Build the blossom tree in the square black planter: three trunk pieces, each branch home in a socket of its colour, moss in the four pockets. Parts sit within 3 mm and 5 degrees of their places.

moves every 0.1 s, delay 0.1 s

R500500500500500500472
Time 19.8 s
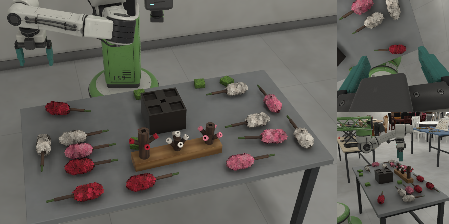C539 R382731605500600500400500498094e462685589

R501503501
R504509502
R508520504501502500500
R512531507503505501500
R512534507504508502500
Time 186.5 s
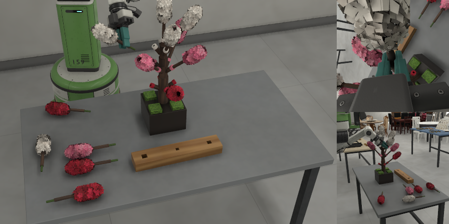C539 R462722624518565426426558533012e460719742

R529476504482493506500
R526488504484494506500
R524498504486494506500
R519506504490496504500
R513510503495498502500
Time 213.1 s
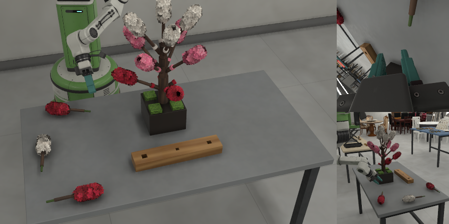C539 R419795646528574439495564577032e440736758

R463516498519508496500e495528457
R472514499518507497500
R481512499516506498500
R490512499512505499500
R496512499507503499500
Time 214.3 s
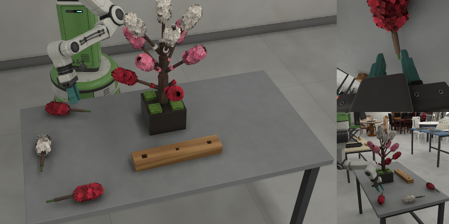C539 R403807645527589464512534593032e437750734

R504526495e496504499
R503524495500500500475e497503497
R502520496e497503498
R502514497
R502507499
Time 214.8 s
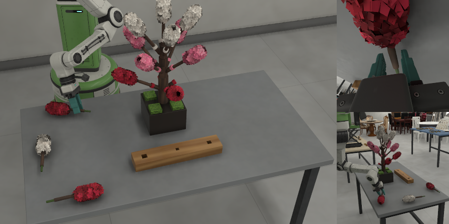C539 R404818642527589464511534593028e435752733

R501502500
hold
R500500500
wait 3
R500490500
R500480500
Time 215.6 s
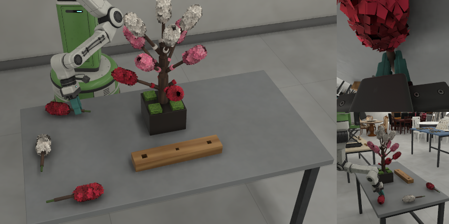C539 R405819642527589464511534593012e435752732

R501471500499498503500e503496506
R503468501499495507500e501496511
R507473502498491511500e500496516
R509482503497489514500e499495519
R511489503496488515500e498495523
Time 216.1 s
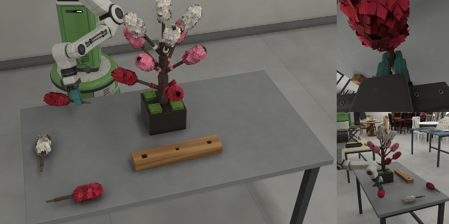C539 R406806643521591464502536593012e436750736

R512492504496488516500e497494524
R514495505496487516500
R516496506496487516500
R519496508496488516500
R522497510495488516500
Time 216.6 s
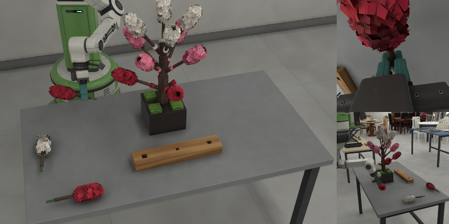C539 R413802645504592460471539587012e435747748

R524497511495488515500e492490527
R526497512496488515500e491490526
R529498514496488516500e493489524
R532498516495488516500e493489523
R535497518495488516500e491491522
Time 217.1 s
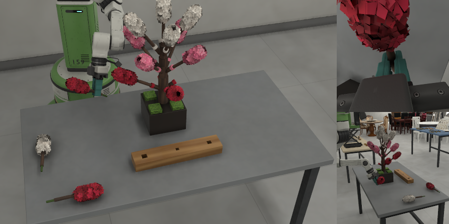C539 R426801651488587453442533575012e432741761

R537496520495487515500
R539495522495487515500
R541495523495488515500
R543493523495488516500
R545492524495488516500
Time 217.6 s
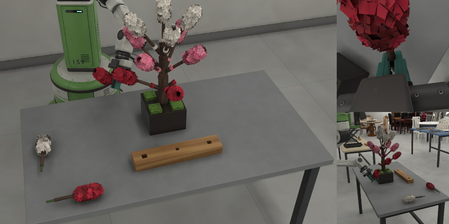C539 R446799662477578441420519557012e427737770

R546490525495488515500
R547489526494488515500
R548487525494488515500
R548485523495488516500
R548483521495488516500e518494490
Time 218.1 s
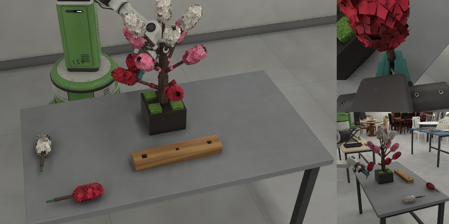C539 R470794675471564428407499537012e426738770

R548482519495488515500e521492489
R547480515494488515500e522492486
R546479511494488515500e523492483
R544478505494488515500e524491480
R542477499494488515500
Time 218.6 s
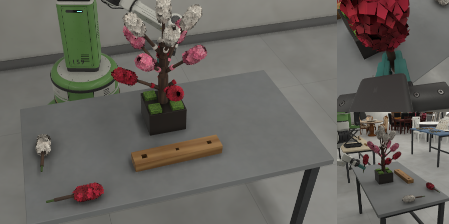C539 R497783684472546416405472516012e440734761

R539476492494488516500
R536476485494489516500
R532477475494489516500
R529478467494489516500
R524481458494489516500
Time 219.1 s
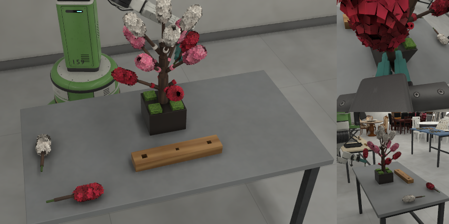C539 R515771679478530407414450504012e449731749

R519483451493490516500e506509466
R513487445493490516500e502513465
R508491443493491516500e498514466
R503495448494492515500e496513471
R500500456494493514500e493514475
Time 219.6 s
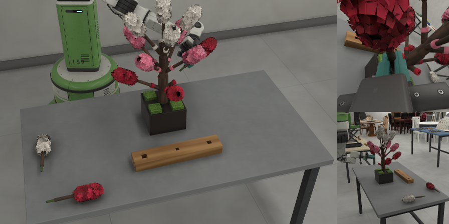C539 R524763653488514402432427498012e453735731

R497501471496495511500e492513483
R495503483497497507500
R496502493
hold
R499499500500500500500
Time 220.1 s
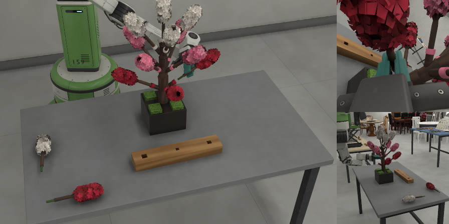C539 R523764639494506400446416498012e450740723

hold
hold
R497502499
R494504499
R491506498
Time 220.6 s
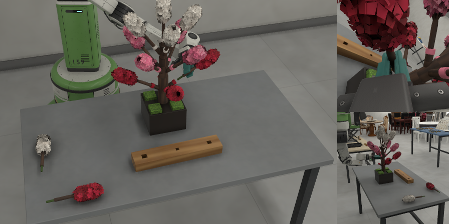C539 R522764639494506400446416498012e449741723

R492505498
R495504499
R497502499
hold
hold
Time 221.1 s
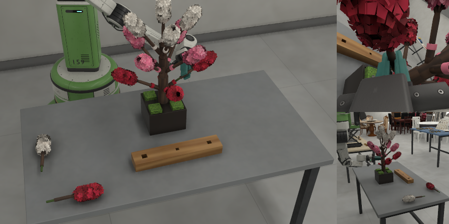C539 R520766639495505400446416498012e447743724

R494504498
R491507496
R489509496
R488510496
R489509496
R490509496
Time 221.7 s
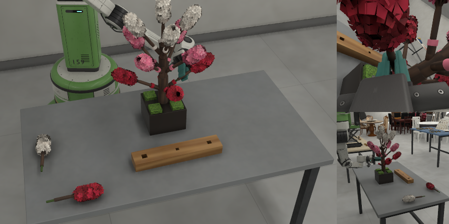C539 R517768638495505400446416499012e444746725

hold
hold
hold
R499502499502501500520
R500500499502501501500
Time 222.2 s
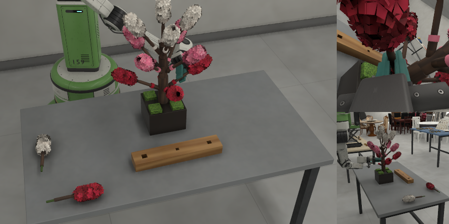C539 R515769637495505400447416499012e443747725

R501500499
hold
hold
hold
hold
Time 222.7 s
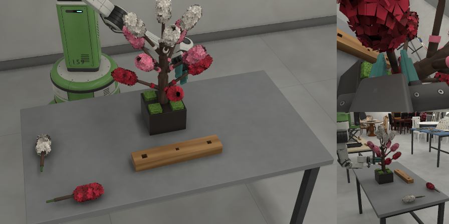C539 R515769637494506400447415498032e444746725

hold
hold
R500499512
R501498525
R502497537
R500497543e495499525
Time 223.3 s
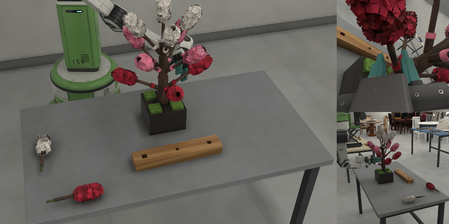C539 R516769644494506400447415498032e443747728

R495496543e490501528
R489496538e485505527
R481498527501500500500e478510524
R473499517503500501500
R465503505508498503500
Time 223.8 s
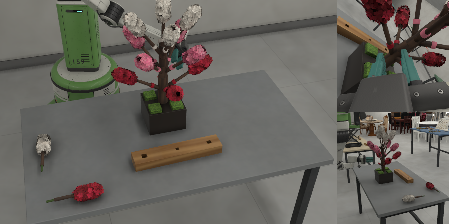C539 R510767662495507400447415497032e436749741

R459506496513496504500
R457509490517495505500e463513521
R457511486518495506500e469507520
R455514481518495506500e475504517
R452515477517495506500e480502514
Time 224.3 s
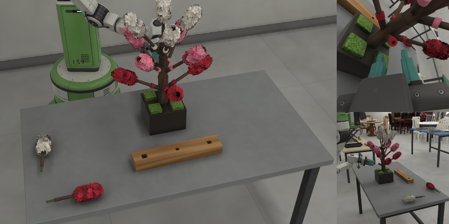C539 R489772658501532405456415470032e417756752

R452516475517495506500
R453517474516495506500
R454519473515495506500
R454519472514495506500
R455520471513495506500
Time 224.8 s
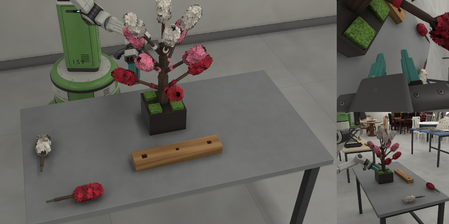C539 R464781645505558419468424443032e410757757

R456520470513494506500e506506483
R457521470513494506500e509506478
R458521469513494505500
R459521468512494505500
R459520467512494506500
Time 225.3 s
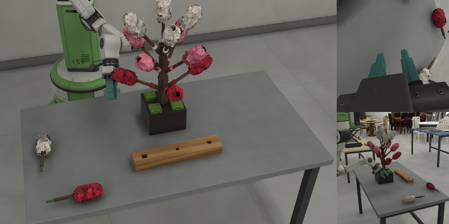C539 R442792629506575435482436425032e412760747

R461520467512494506500e478521447
R463519466512495506500e464521442
R467516468511495506500e455517442
R471514471510495505500e447511443
R475512473509495505500e437506441
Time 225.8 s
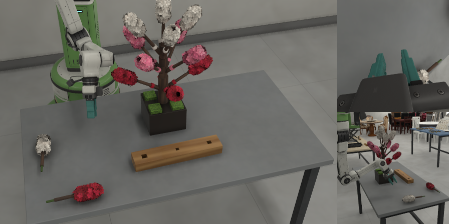C539 R423801612503588452496452412032e398770719

R477510475508495505500e433498440
R480509477508495505500e444491445
R480508476508496505500e459486451
R479506469510494506500e468479444
R475504460512493509500e473471435
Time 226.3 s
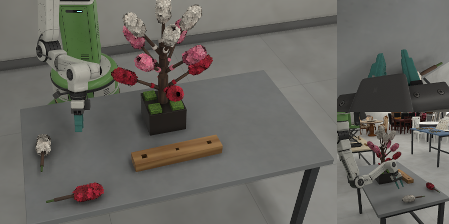C539 R412807598497594466508466406032e369768691

R476500456513492511500e483465432
R480497459513492512500e495463437
R485494466512492513500e505464446
R489493474510493514500
R493495483507495511500
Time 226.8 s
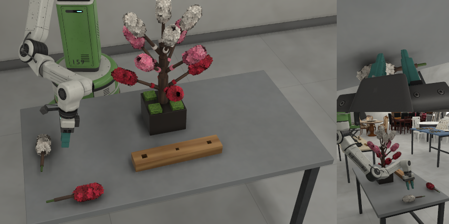C539 R401806578479597486526492404032e363751658

R495499490505497507500
R497501496502498504500e503491491
hold
hold
hold
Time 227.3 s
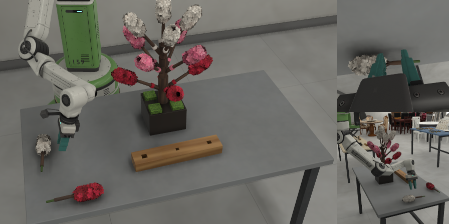C539 R399806575470595491530500405032e367743649

hold
B502500500
B507501500
B513502500
B518503500
B523504500
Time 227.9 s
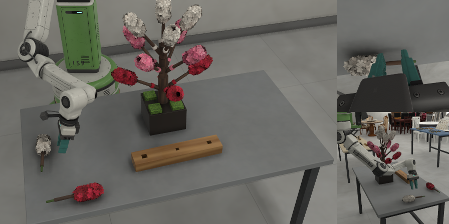C539 R400806569470595490530500405032e367743644

B527505500
B530506500
B533506500
B536506501
B538506501
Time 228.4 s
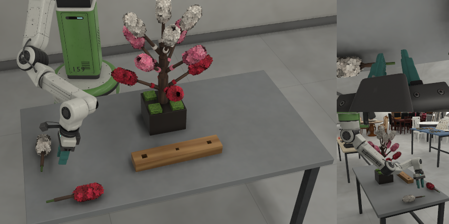C539 R403806555470595490530500405032e370743631

B538507500
R500500500 B537507500
B536506500
B534506500
B532506500
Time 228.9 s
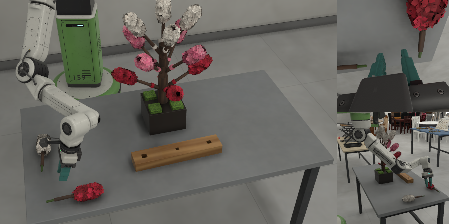C539 R407806534470595490531500405032e374743610

B528505500
B524504500
B519503500
B515503500
B509502500
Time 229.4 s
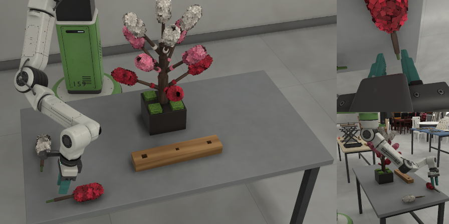C539 R409806521470595490531500405032e376743596

hold
hold
hold
hold
hold
R498511500
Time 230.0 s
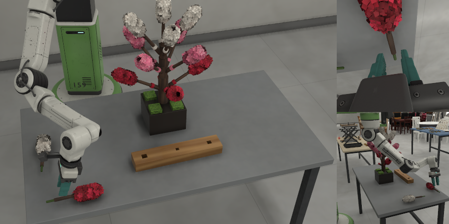C539 R410806519470595490531500405032e377743594

R495522500
R495527500
R495524499500500500475
R497520499
R498514500
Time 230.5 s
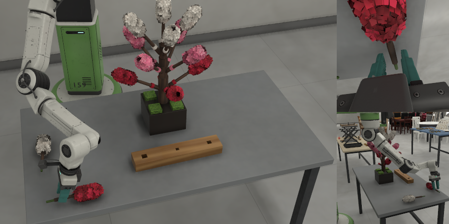C539 R408816519470595491530500405032e379744594

R499507500
hold
hold
hold
hold
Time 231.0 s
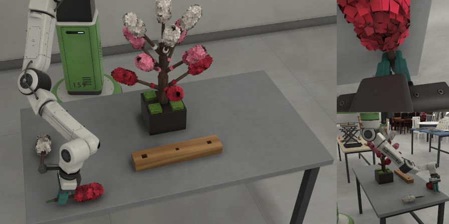C539 R407820519470595490531500405012e380745594

hold
hold
R500490500
R500480501
R501474502501499498500e490501503
R504474505502498495500
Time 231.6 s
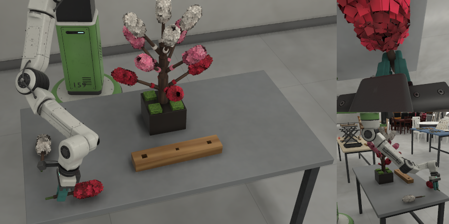C539 R407814519471595490531500405012e378744594

R507478509502496490500
R510483513503495487500
R512488517504494485500
R514490520504494484500
R515490524503495483500
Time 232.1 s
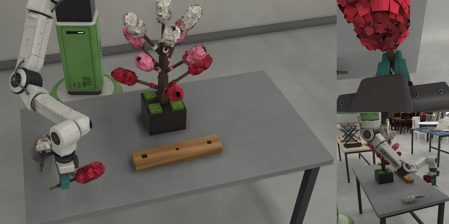C539 R412805525491599494538497408012e370747599

R518491527503495483500e493518527
R520492531502495483500
R522493534502496483500
R523493537502496483500
R523493537502496484500e508521537
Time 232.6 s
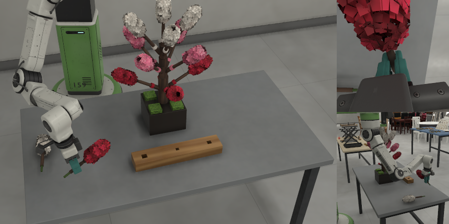C539 R422801541522597497544488411012e366756613

R520493531501497486500
R516495523500499490500
R508498512500499495500
R503500505
hold
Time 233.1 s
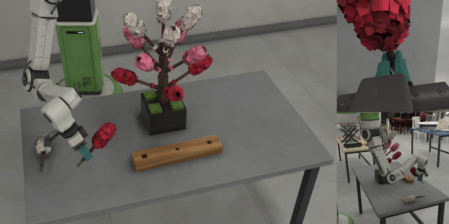C539 R430798553539592499544480413012e370764628

hold
hold
B493497500
B481493500
B469489500
B458485501
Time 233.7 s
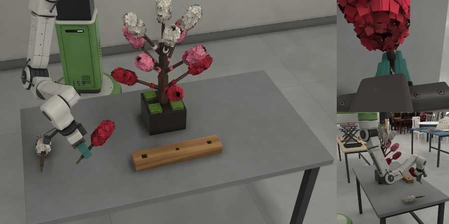C539 R427799558539592500545481413012e369764632

R500499500 B450482501
B445480500
B444479500
B446480501
B451482501
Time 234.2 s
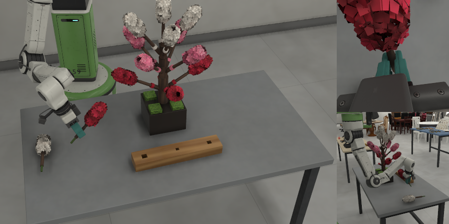C539 R417798587539592499545480413012e359764659

B459485500
B469489500
B482493500
hold
hold
